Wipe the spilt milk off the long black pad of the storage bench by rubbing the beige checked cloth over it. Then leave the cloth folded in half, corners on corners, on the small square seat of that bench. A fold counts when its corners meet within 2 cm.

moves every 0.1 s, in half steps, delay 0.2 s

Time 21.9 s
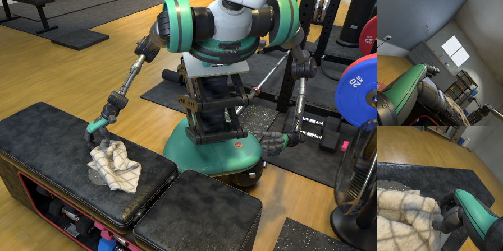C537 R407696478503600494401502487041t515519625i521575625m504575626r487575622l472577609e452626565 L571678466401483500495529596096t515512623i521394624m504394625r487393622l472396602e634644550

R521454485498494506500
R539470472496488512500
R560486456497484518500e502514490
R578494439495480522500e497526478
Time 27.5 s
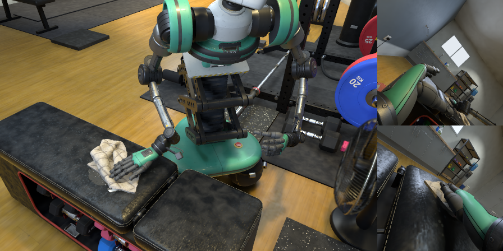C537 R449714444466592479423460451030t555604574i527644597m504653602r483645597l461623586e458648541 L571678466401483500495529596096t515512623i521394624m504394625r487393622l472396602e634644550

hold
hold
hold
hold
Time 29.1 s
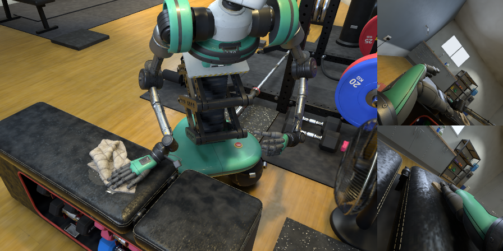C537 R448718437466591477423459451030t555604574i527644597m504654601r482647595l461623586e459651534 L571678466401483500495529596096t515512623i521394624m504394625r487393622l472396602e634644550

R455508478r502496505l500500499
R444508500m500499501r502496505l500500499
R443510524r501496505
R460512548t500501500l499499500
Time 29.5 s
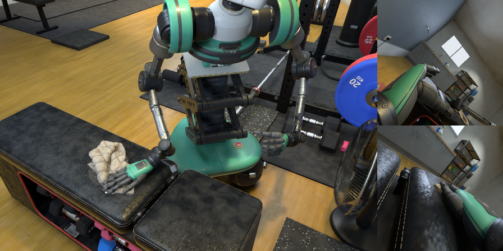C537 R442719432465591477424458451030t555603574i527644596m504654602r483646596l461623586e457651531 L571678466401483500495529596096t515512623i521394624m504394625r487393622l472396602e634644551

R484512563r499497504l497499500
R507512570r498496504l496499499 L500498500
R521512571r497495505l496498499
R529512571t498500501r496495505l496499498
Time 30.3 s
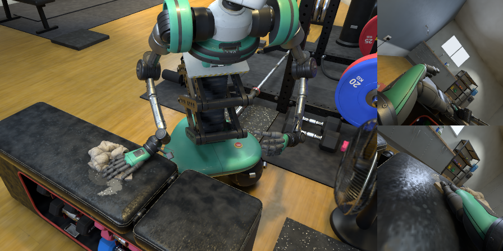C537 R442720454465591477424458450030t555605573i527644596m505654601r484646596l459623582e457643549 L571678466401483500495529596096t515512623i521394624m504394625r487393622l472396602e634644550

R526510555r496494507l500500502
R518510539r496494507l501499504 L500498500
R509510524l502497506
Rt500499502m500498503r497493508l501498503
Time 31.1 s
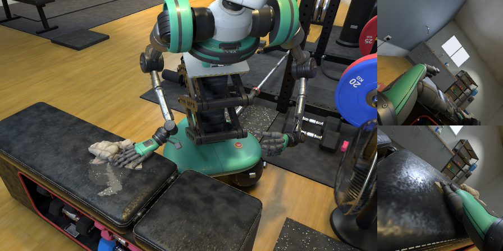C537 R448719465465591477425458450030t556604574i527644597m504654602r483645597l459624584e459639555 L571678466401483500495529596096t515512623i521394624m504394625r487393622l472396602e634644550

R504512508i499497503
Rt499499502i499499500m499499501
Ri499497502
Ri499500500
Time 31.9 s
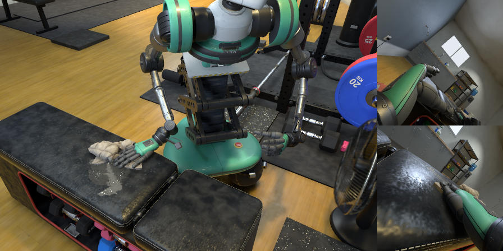C537 R448719465465591477425458450029t555604575i526642597m504653602r482645597l460623585e459639555 L571678466401483500495529596096t515512623i521394624m504394625r487393622l472396602e634644550

Ri500500501
Rt501499501m500499501r497493508
Ri500499501
Ri500499501
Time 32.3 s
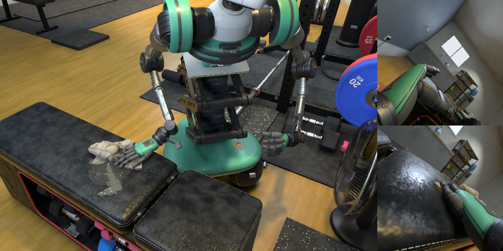C537 R448719465465591477425458450029t555604575i526643597m504653602r482645597l460623585e459639555 L571678466401483500495529596096t515512623i521394624m504394625r487393622l472396602e634644550

hold
Rt502499500i500499502r497492508
hold
R500500500500500500500t501499500i500500501
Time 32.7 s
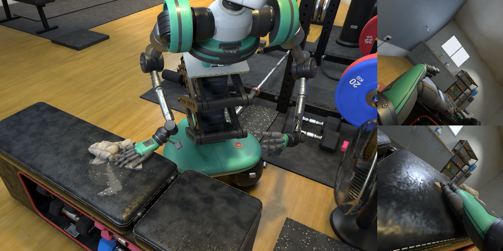C537 R448719465464591477425458450029t555604575i526643597m504653602r482645597l460623585e459639555 L571678466401483500495529596096t515512623i521394624m504394625r487393622l472396602e634644550

R500492504500502496500t500500501i500501500r497492508
R502482510500504494500t498501501
R503460514498506494500t499501500i500501499m500501499l500500501
R497436514t500501499i500502497r499498502l500501500
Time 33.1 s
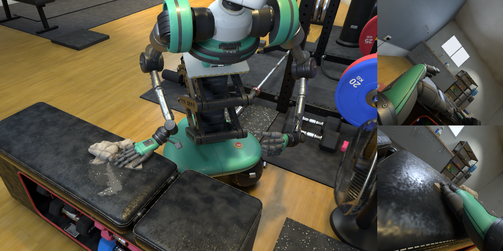C537 R448718466465591478424458450030t556603575i526643597m504652603r481642601l460621587e459638557 L571678466401483500495529596096t515512623i521394624m504394625r487393622l472396602e634644550

R483432523498504500500i500502497r500501499l500501499
R465446537498502504500r501503497l500501499
R452472548t501499500i500501498r501505495l500502498e473446531
R446498552498500504500i501501498r502505494e473450525
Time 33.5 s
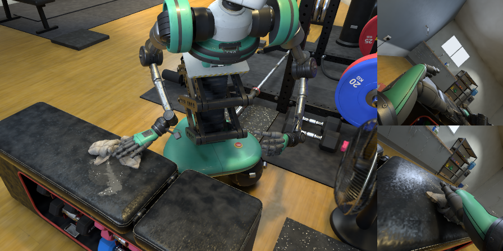C537 R444705471465591477423458452029t556604574i526642599m504653602r480639603l460622587e457630564 L571678466401483500495529596096t515512623i521394624m504394625r487393622l472396602e634644550

R454526542t500500501i501502497l500501498e488476510
R469544527498500502500r501502497l500501498e498500498
R486548513i500503497e501518486
R496544504r500501500l499501498
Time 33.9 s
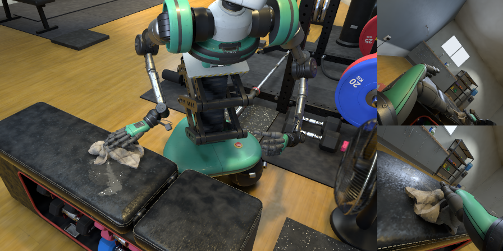C537 R436707479463590476424456453029t556604574i527641600m504653602r482644598l460623586e453624567 L571678466401483500495529596096t515512623i521394624m504394625r487393622l472396602e634644550

R502528500i500502497
R502512500i500502497
Ri500500499l500502498
Ri500499501m500499502
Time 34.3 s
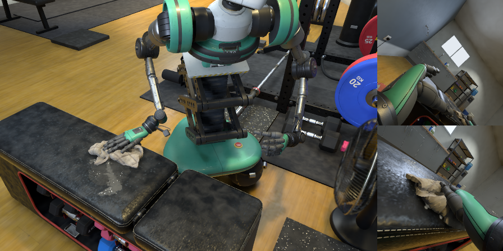C537 R435714480463589476424455453031t555604575i527644596m504654601r482646596l460621588e454627565 L571678466401483500495529596096t515512623i521394624m504394625r487393622l472396602e634644550

Rm500498502r501498502
Rl500502498
Ri500499502r501498502l500501498
Rm500498502
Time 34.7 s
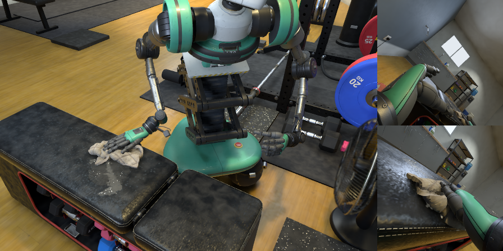C537 R435714480462589476424455453030t555604575i527644596m504654601r482645597l460623585e454627565 L571678466401483500495529596096t515512623i521394624m504394625r487393622l472396602e634644550

Ri500498502
Ri500499500l500501499
R498504500
R498508496502498502500i500499500l499502498
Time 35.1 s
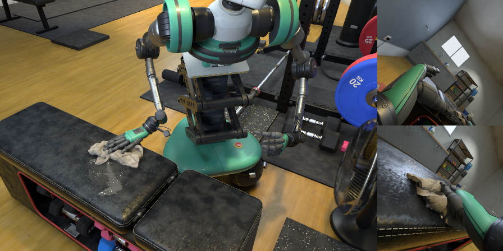C537 R435714480462589476424455453029t555604575i527643597m505653602r482645597l461622587e454627565 L571678466401483500495529596096t515512623i521394624m504394625r487393622l472396602e634644550

R498508494i500499501r501498502l499502498
R498508494
R498506496
R500508498
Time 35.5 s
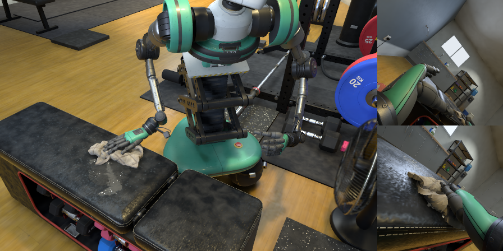C537 R434715479461589476425454452030t555604575i527643596m505653602r482645597l460624585e454628564 L571678466401483500495529596096t515512623i521394624m504394625r487393622l472396602e634644550

R496508488l500499501
R491508472m499498503
R486508453r502498503
R482508441m500498503
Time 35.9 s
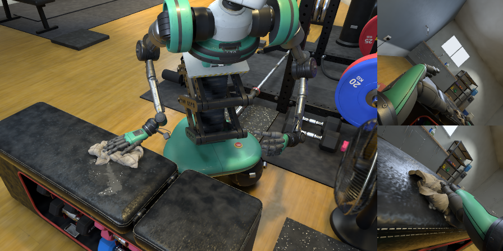C537 R434716478461589476425454453030t555604575i527643596m504654601r482645597l460624584e454630563 L571678466401483500495529596096t515512623i521394624m504394625r487393622l472396602e634644550

R479506433t500500499i500500501
R479508433
R479508433i500501500m502497503r503498502
R479508433
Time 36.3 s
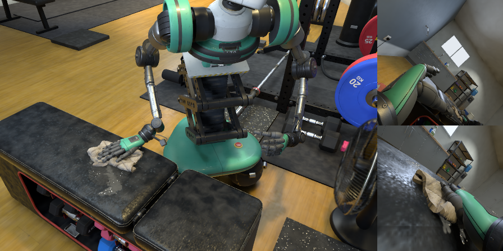C537 R430717466460588475425453453030t555604574i527643597m503654601r481645597l460623585e453636555 L571678466401483500495529596096t515512623i521394624m504394625r487393622l472396602e634644550

R500508446l501500500
R535508469r504496504
R559508486t500500501l502499501
R572508493r504495505
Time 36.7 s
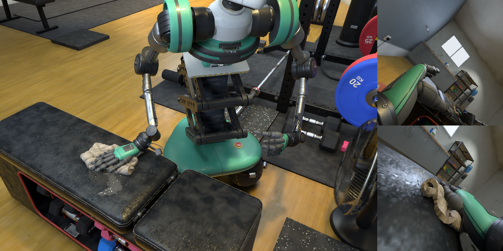C537 R430718455460588476425453453029t555604574i527644597m505652603r481647595l459624584e454642549 L571678466401483500495529596096t515512623i521394624m504394625r487393622l472396602e634644550

R572508499m499500500r503495505
R572508501r503495506l501499502
R570508501t501500500
R568508495m498500500r502495506
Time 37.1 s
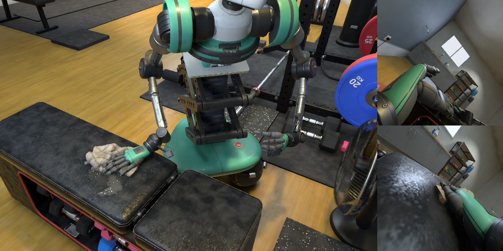C537 R443718454461589476425454452029t555604575i527644597m506652603r483646596l460623584e461645548 L571678466401483500495529596096t515512623i521394624m504394625r487393622l472396602e634644550

R539508482
R499508464t502499500i500500499m499500500r503494507
R472508449i500500499r503494507l501499500
R462510441t501500500i500500498
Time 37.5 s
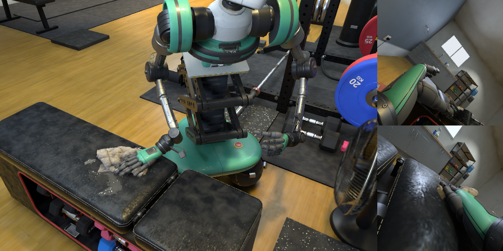C537 R451719451461589476425454453029t556604574i527644597m504653602r482646596l460623585e465648546 L571678466401483500495529596096t515512623i521394624m504394625r487393622l472396602e634644550

R470510439i500500499
R485510433i500499500 L498500500
R483510433t501500500
R468510441t499500500i500503496l502499501
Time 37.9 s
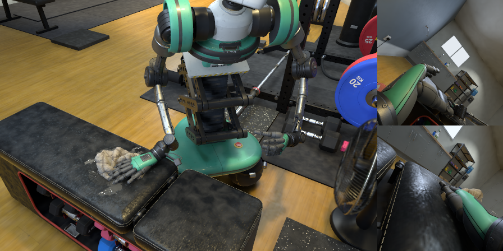C537 R445719441460588475425453453028t557604574i526641600m504653602r483644598l460622585e465652537 L571678466401483500495529596096t515512623i521394624m504394625r487393622l472396602e634644550

R453512468i501505494 L500500498
R446512502t499500500i501505493l502499502
R447512532t498501501i501504495l502499503
R450514550t497501501i500499500m500501499r498497504
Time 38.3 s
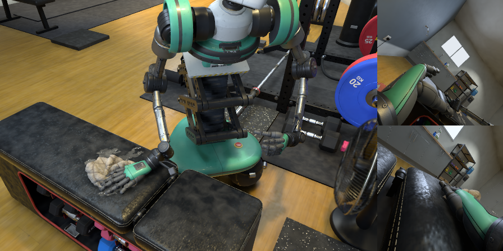C537 R438719432460588475426453453029t557603574i526641600m504653602r486644599l461622585e463652532 L571678466401483500495529596096t515512623i521394624m504394625r487393622l472396602e634644551

R452514562t498501500r496498503l500499501
R453514568t498500500r494497503l499499501
R457516570i500505494r493497503l498499500
R463516572i499505493r492497503
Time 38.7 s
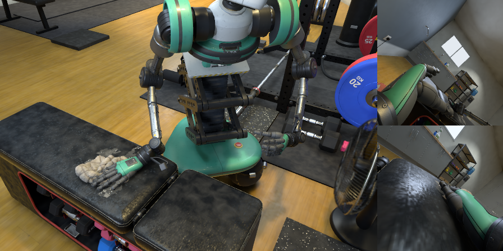C537 R431719440460588476426453451028t556604574i527640602m504654601r488645598l463623586e458648540 L571678466401483500495529596096t515512623i521394624m504394625r487393622l472396602e634644550

R467516575i499505493r492497503l498499501
R469516575t498501501i499501496r492497503
R471516569t497501501i500501496m500499501r492497503l499499501
R474514561i500502495r492496503
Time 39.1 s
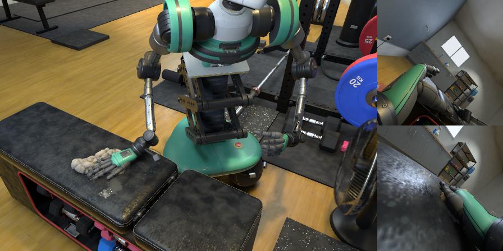C537 R424719454461589476426454451031t557603574i527644597m504654601r485645598l460623585e455642549 L571678466401483500495529596096t515512623i521394624m504394625r487393622l472396602e634644550

R482514545i500502496
R489514526t496501501i500500499r493496503
Ri500500499l500499502
R495514514t496501501i500499501
